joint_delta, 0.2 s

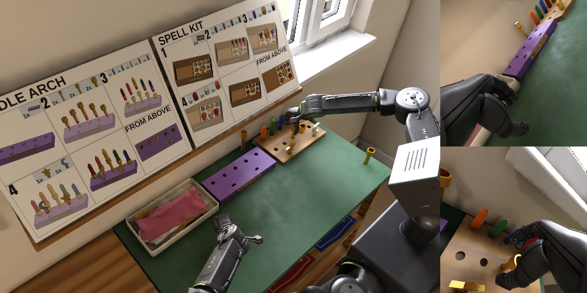R joints 109 48 -121 89 67 -56 71, 631 -300 118, 0 1 -100, 94 -34 0, 51, tips 13 7 104, 20 71 105, 5 70 105, -8 34 55, -18 33 50. L joints 103 68 -123 130 37 -38 62, 467 186 69, 15 -8 -99, -87 45 -17, 38, tips 13 -14 105, 18 -64 105, 3 -64 105, -10 -65 102, -23 -67 92. Torso joints 653. Base. Camera 19 597 1091, 53 -45 -72, -65 -76 0

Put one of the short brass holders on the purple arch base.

R499522493467499496500495t500501500i500499500m500499500r500500500l500500499 L500500500500501500500501t500500500i500500500m500500500r500501500l500500500 B500500500
